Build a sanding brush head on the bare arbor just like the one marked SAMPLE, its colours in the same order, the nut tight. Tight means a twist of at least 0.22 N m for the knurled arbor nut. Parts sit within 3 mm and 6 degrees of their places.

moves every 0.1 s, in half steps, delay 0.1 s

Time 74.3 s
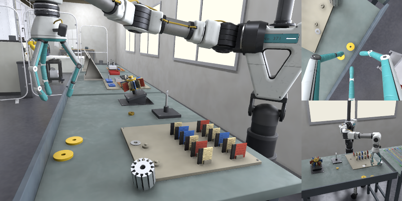C514 R435535391500600500405500470061t500463700i532519700m468518700e489473466

hold
hold
R504502501
R504526501
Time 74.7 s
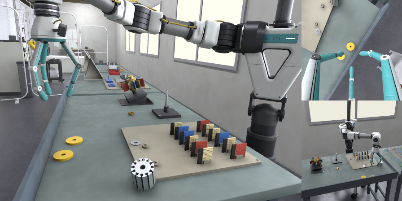C514 R435535391500600500405500470061t500463700i532519700m468518700e489473466

R504560501
R506606501
R506640499
R506664499e496564499
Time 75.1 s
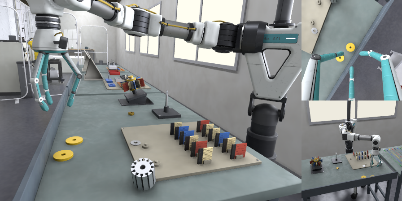C514 R435545391500600500405500470061t500463700i532519700m468518700e488476467

R504668499e498564492
R504648501
R504618501
R505574503
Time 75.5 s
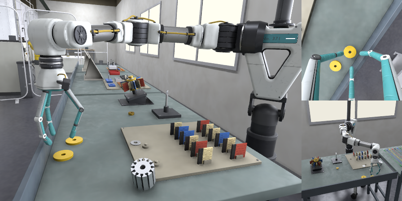C514 R435570390500600501405500470061t500463700i532519700m468518700e488485467

hold
hold
R502502502
Rm499501500
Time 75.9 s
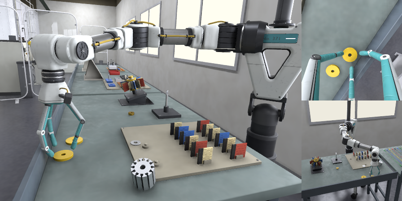C514 R435577391500600500405500470061t500463700i532517700m468518700e488489467

Ri500502500
R504500501
R511512502i500503500m499502500
R517526504
R517534504m500501500
R515532503500498500500
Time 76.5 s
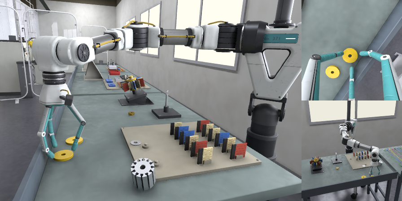C514 R436578391500600500405500470062t500463700i532519699m467519700e488490467

R509520502i500499500m500499500
hold
hold
R504506501m501499500
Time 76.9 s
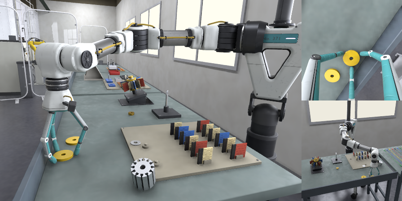C514 R437582391500600500405500470062t500463700i532520699m467519699e487491468

Ri501499500
hold
Rt500503500i498498500m503499500
Rt500505500i496497500m504498500
hold
Rt500504500i496497500m504497500
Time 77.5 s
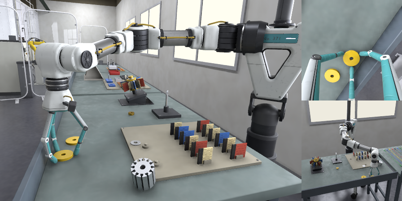C514 R437582391500600500405500469058t500465700i530518699m468518699e487491467

Rt500501500i499499500m501499500
Rt500515496i482489495m518489495
Rt500530491i465479487m535479487
Rt500538486i454473479m546474480
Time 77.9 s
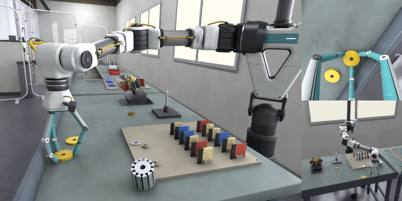C514 R437582391500600500405500469052t500468699i528516698m471517698e488492467

R505502503t500535488i456475481m544475482
R503486503t500532490i458476483m542476483
R503468503t500530491i459476483m541477484
R503438503t500529492i460476484m540477485
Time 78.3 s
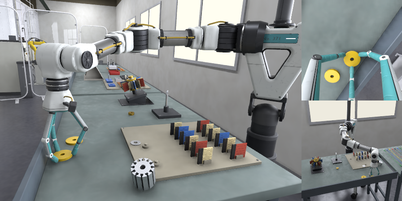C514 R437582391500600500405500469050t500470697i527517698m472517698e487492468

R508412507500504500500t500528492i461477485m539477485e498464509
R520396526500514500500
R534392552500530500500t500527492i462478485m538478485
R554402589502550500500
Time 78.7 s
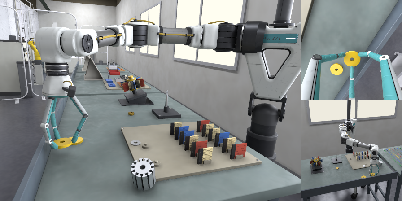C514 R438570393500600500404500473050t500470698i527517698m472517698e487487471

R570416616500566500500
R580430634502576500500i461477484m539478485
R586436641500580500500
R586440641502580498500
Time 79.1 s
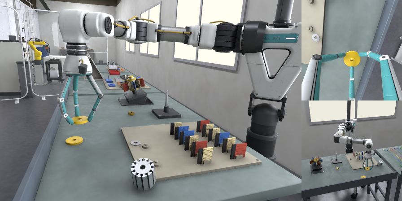C514 R448557409499600500400499506050t500470697i527517698m472517698e487483491

R583444635502576498500
R575450621502568498500
R566456604502560498500
R553464583502548498500i460478484
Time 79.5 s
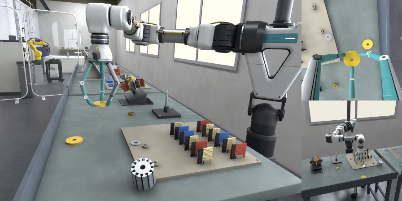C514 R460549429499600500410499543050t500470697i527516698m472517698e492484514

R540474563502536498500
R527482539502522498500
hold
R508494508500506500500
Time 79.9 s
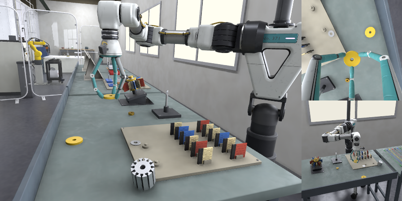C514 R466546439500600500420500560050t500470697i527517698m471517698e496486524

R502496502500502500500
R502496502t500527493i460478484m540479485
hold
hold
Ri461479485m539480486 B499504493
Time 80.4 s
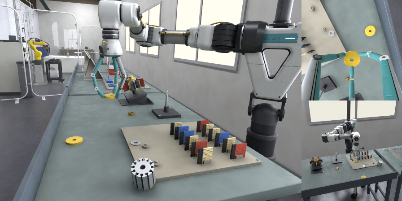C514 R466545440500600500421500561050t500470698i527517698m472517698e497486525

Rt500526493i462479485m538480486 B498512481
Rt500525493i462480486 B497522466
Ri463480486m537480487 B496530453
B495538442
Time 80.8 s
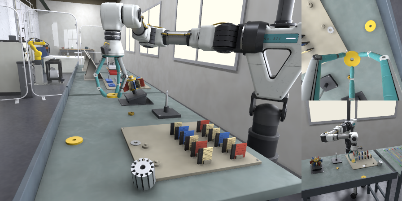C514 R468546447501600500424500565051t500470698i527517698m472518698e504486530

B494543434
B494546427
B494548423
B494549422
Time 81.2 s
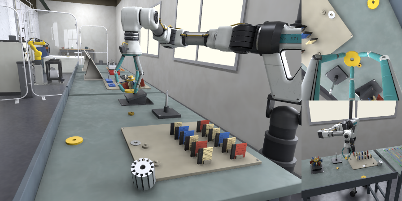C514 R485545468500600500437500578051t500470698i527517698m472518698e534486544

B494547424
Rt500524494i462480486 B495543430
B495539438
B495533448
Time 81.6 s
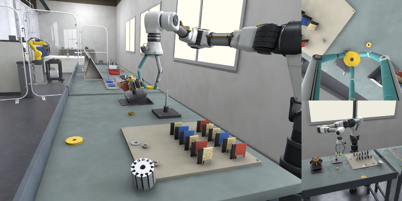C514 R507545490500600500455500589051t500470698i527517698m472518698e572486554

B496525460
Ri463481486m538482487 B498516473
B499507487
hold
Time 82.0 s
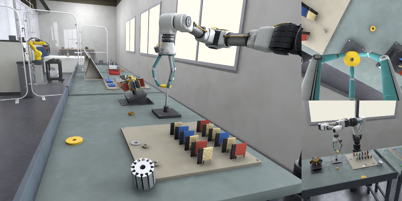C514 R522545500500600500467500594051t500470698i527517698m472518698e594486556

Rt500523494i464482487m536482487
hold
hold
hold
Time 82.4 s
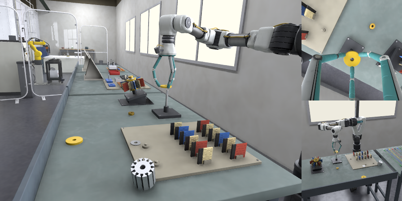C514 R521546503501600500467500595051t500470698i527517698m472518698e595486556

hold
Ri463481486m537481487
hold
hold
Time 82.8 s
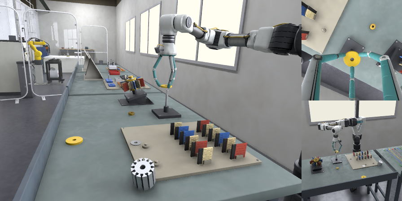C514 R522545502500600500467500594051t500470698i527517698m472518698e595486556

R509508503i464482487
R511520505
R513530507
R511530505
R509530503
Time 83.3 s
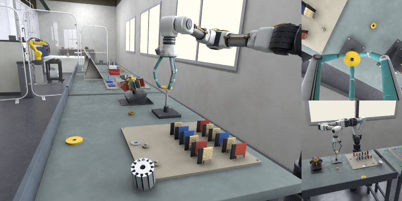C514 R523548502500600500467500595051t500470698i527517698m472518698e596486557

R506528500
R504530499i463482486m536482487
R504534499
R504546499
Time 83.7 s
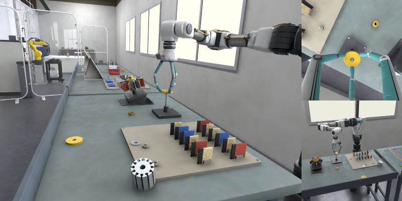C514 R523553503500600500467500594051t500470698i527517698m472518698e597487557

R503560500t500522495m537482487
R501572499
R501576499
R503564497i465482487m536483488
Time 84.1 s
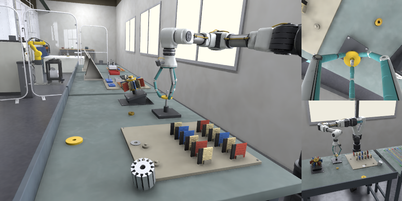C514 R523561503501600500467500594051t500470698i527518698m472518698e597488557

R504548499t500521495i466483488m535484488
R504530499t500520495m534484489
Ri467484488
hold
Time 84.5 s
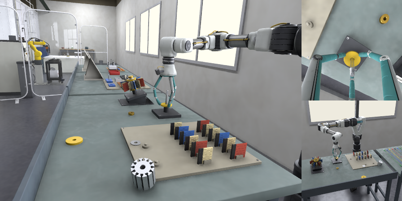C514 R523570503501600500467500594051t500470698i527518698m472518698e597488557

Rt500519496i467484489m533485490
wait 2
Rt500510498i483492496m517492496
R501498499t500500499i500500501m501500500
Rt500499500i501500500m499500500
Rt500499500i501501500m499501500
Rt500498500i501501499m499501500
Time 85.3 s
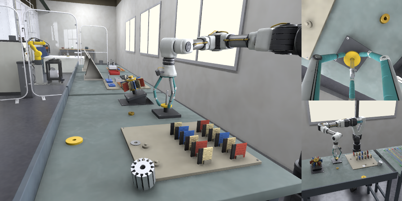C514 R523571503500600500467500594055t500469698i529519699m470519699e597488557

R504494499t500498500i502501500m499501500
R504472499t500490500i507503500m493504500
R504444499t500490501m493503501
R501402499i506502501m495501501
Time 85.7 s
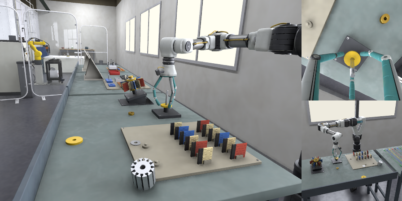C514 R523570503500600500467500594067t500461699i533521699m465522699e597488557

R500374494
R485370466503498497500
R471388430507498496500
R452428392510498493500
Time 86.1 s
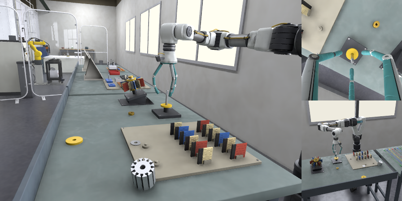C514 R522552501500600500467500594074t500457699i538522700m462522700e596487557

R439468365513498490500
R434498352514498488500e363472380
R433516345514498488500e367470362
R431524344514498491500
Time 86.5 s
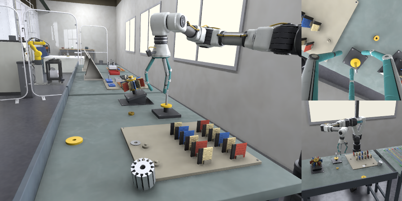C514 R513547482506600506466496594074t500457699i538522700m462522700e577484543

R433530345514498491500
R433534345514496491500
R431536344513496490500
R431534344513496490500e422508302
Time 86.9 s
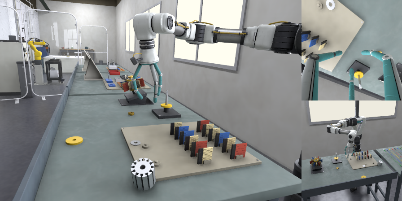C514 R503552459512598514464491593074t500457699i538522700m462522700e559481519

R433534345513498490500
R434532352513498493500
R437530358511498494500
R447524379510498496500
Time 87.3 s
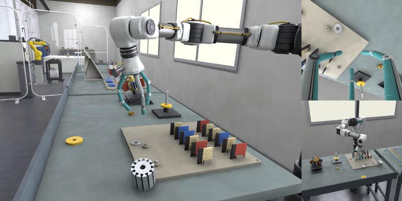C514 R492558436518596521462487592074t500457699i538522700m462522700e548483488

R460520403508498497500
R475512437
R488506466503498500500
hold
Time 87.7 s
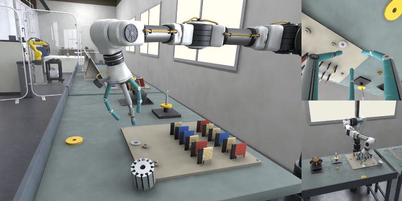C514 R485561421521595525461485591074t500457699i538522700m462522700e548486457

R503498497
hold
hold
hold
